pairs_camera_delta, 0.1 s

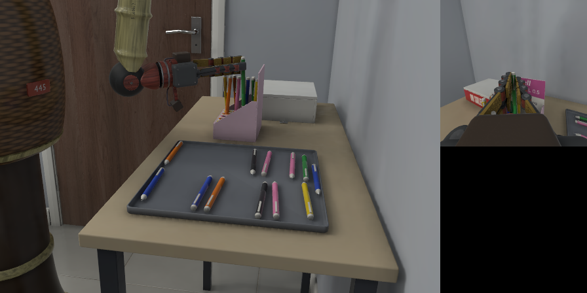R 43 -203 1059, 92 -17 35, 39 33 -86, 9. Base. Camera 347, 2 -94 -34

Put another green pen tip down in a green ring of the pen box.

position x=+1 y=+5 z=+1 rotation rx=+0.6 ry=-0.1 rz=+0.3 grip=-9 | base forward=+0 left=+0 turn_left=+0.0
